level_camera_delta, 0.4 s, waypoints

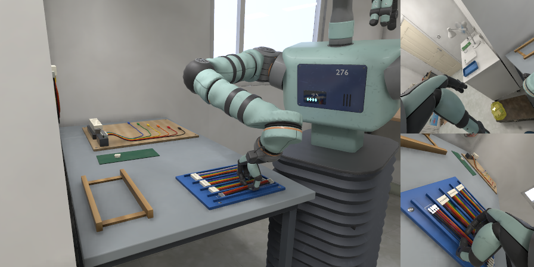R 121 318 667, 0 100 0, -43 0 90, 3, tips 15 27 91, 15 48 92, 5 37 56. L 292 -56 483, 0 100 0, 68 0 74, 81, tips 13 10 103, 18 -89 104, 3 -90 105. Base. Camera 330, 0 25 97, 100 0 0

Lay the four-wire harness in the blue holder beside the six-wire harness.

R500500500500500500499t500500499m500500500 L500500500500500500500 B500500500
